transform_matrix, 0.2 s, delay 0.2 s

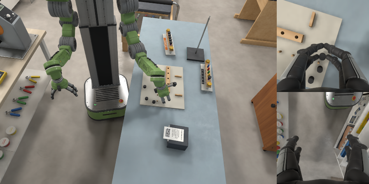R 423 -264 62, 0 0 -100, 0 100 0, 126, tips 18 -74 147, 18 74 147, -18 74 147, -18 -74 147. L 555 378 60, 1 34 -94, 100 -2 0, 0, tips 18 8 146, 18 -4 146, -18 -18 146, -18 16 146. Base. Camera 1224 15 1143, -56 15 -82, 19 98 5
right matrix: -1.000 0.001 -0.001 0.423 0.001 1.000 0.001 -0.264 0.001 0.001 -1.000 0.062; gripper: 0.126; thumb: 0.018 -0.074 0.147; index: 0.018 0.074 0.147; middle: -0.018 0.074 0.147; ring: -0.018 -0.074 0.147
left matrix: 0.017 1.000 0.008 0.555 0.939 -0.019 0.344 0.378 0.344 0.001 -0.939 0.060; gripper: 0.000; thumb: 0.018 0.008 0.146; index: 0.018 -0.004 0.146; middle: -0.018 -0.018 0.146; ring: -0.018 0.016 0.146
base: 0.000 0.000 0.000

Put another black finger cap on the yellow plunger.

right matrix: -1.000 0.001 -0.001 0.423 0.001 1.000 -0.001 -0.264 0.001 -0.001 -1.000 0.062
left matrix: -0.140 0.989 -0.051 0.523 0.929 0.149 0.338 0.459 0.342 0.000 -0.940 0.080; thumb: 0.018 0.006 0.145; index: 0.018 -0.001 0.144; middle: -0.018 -0.014 0.145; ring: -0.018 0.011 0.144
